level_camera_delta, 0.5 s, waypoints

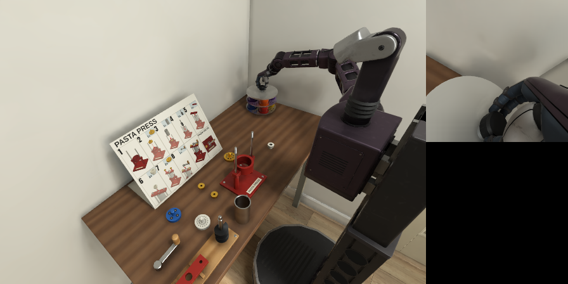R 232 601 1142, 0 100 0, -56 0 83, 25, tips 8 22 104, 20 59 104, 4 61 105, -9 36 47, -18 35 42. Base. Camera 739, -5 65 76, 100 8 0

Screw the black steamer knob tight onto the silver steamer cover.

R500500500500501500516t501489500i500510501m501508500r500499501l500499502 B500500500
